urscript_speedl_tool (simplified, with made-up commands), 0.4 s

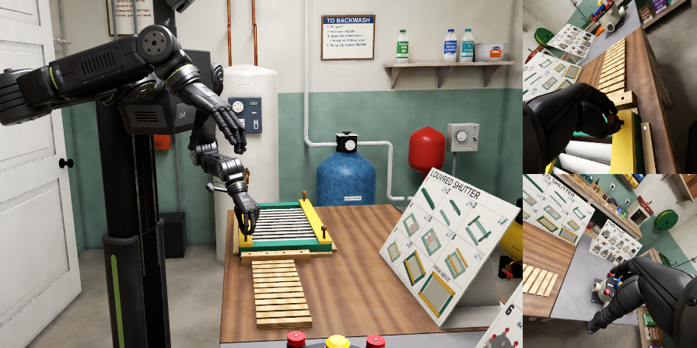R -85 126 818, 0 100 0, 95 0 -33, 81, tips 13 -10 103, 18 89 104, 3 90 105, -11 90 102, -24 88 86. L -58 461 1299, 2 100 -3, -55 4 84, 12, tips 12 -27 104, 20 -51 105, 5 -53 106, -9 -36 47, -18 -35 43. Base. Camera 539, 0 21 98, 100 2 0

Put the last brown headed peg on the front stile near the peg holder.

right: speedl(in_tool([0.000, 0.000, 0.000, 0.00, 0.00, 0.00]), a=5)
right: rq_move(0)
right: set_thumb([0.000, 0.000, 0.000])
right: set_index([0.000, 0.000, 0.000])
right: set_middle([0.000, 0.000, 0.000])
right: set_ring([0.000, 0.000, 0.000])
right: set_little([0.000, 0.000, 0.000])
left: speedl(in_tool([0.000, 0.000, 0.000, 0.00, 0.00, 0.00]), a=5)
left: rq_move(185)
left: set_thumb([0.000, 0.015, 0.001])
left: set_index([0.000, -0.014, 0.000])
left: set_middle([0.000, -0.014, 0.000])
left: set_ring([0.000, 0.002, 0.005])
left: set_little([0.000, 0.001, 0.004])
set_base([0.000, 0.000, 0.000])
